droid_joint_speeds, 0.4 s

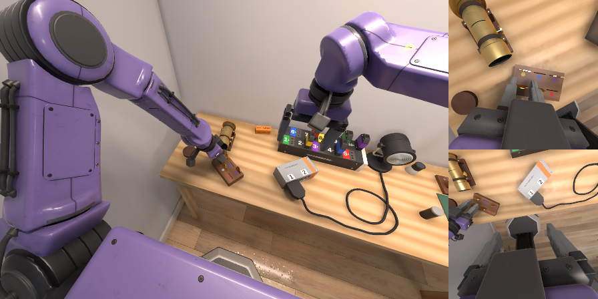R joints 136 28 66 100 98 102 -150, 445 -74 324, 0 0 -100, 0 -100 0, 94. L joints 139 11 10 119 2 -3 -39, 496 165 74, 32 -25 -91, -60 -80 0, 28. Torso joints 663. Camera 121 24 650, 57 19 -80, 31 -95 0

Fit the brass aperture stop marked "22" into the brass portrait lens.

[0.00, -0.01, 0.00, -0.01, 0.00, 0.00, -0.01, 0.00, 0.13, -0.15, 0.09, 0.15, 0.08, 0.05, 0.10, 0.70, 0.000]
